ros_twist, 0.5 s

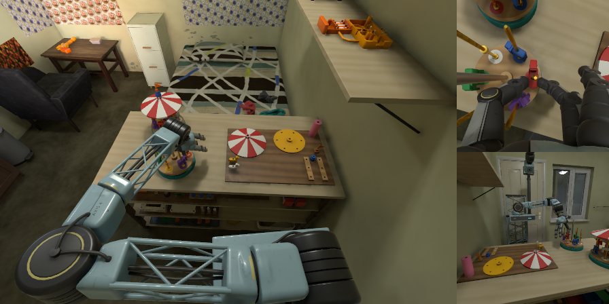R 651 363 130, 45 5 -89, 15 -99 2, 12, tips 0 -19 175, 30 96 176, 0 17 178, -30 95 177. Camera 15 198 896, 61 -5 -79, -8 -100 0

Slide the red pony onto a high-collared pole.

twist: {linear: {x: 0.000, y: -0.001, z: -0.003}, angular: {x: 0.00, y: 0.00, z: 0.02}}
gripper: {position: 0.016}
thumb: {thumb_x: 0.000, thumb_y: -0.025, thumb_z: 0.008}
index: {index_x: 0.000, index_y: 0.002, index_z: 0.000}
middle: {middle_x: 0.000, middle_y: 0.039, middle_z: 0.015}
ring: {ring_x: 0.000, ring_y: 0.000, ring_z: 0.000}
